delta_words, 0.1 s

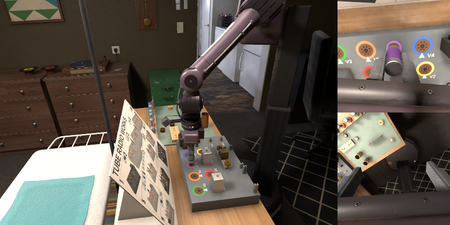R 70 21 1225, 0 100 0, 37 0 93, 110. L 59 497 616, 0 100 0, 6 0 100, 24. Base. Camera 595, -2 46 89, 100 5 0

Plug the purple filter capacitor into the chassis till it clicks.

R right 0 L right 1 down 8 tipaway 0 close 24 B500500500
